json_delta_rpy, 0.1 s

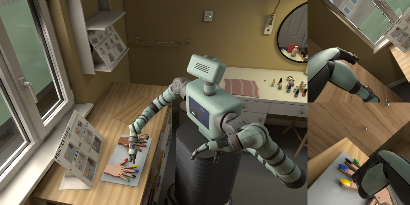R 487 -92 832, 13 27 -95, 66 70 29, 0, tips 18 37 68, 14 40 105, 5 37 63. L 357 364 1249, 38 -18 -91, -82 38 -42, 81, tips 13 10 103, 18 -89 104, 3 -90 105. Base. Camera 783 802 1930, -37 -73 -58, -88 47 -3

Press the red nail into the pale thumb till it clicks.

{"left": {"position": {"x": -0.3, "y": 0.0, "z": 0.1}}}
